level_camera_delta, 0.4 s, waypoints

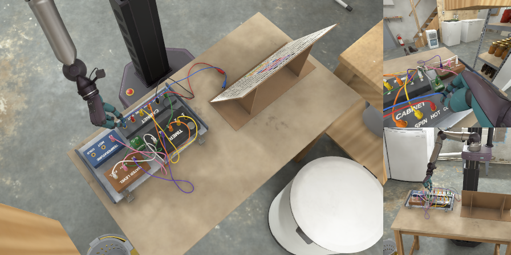R -304 1085 474, 61 79 -6, -9 0 -100, 0, tips 17 37 124, 17 53 125, 6 45 64, -10 42 57, -22 41 51. Base. Camera 1149, -5 92 38, 100 5 0

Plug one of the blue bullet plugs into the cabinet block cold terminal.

R500510500500500500500t500512496i502488495m500500499r500501499l501499500
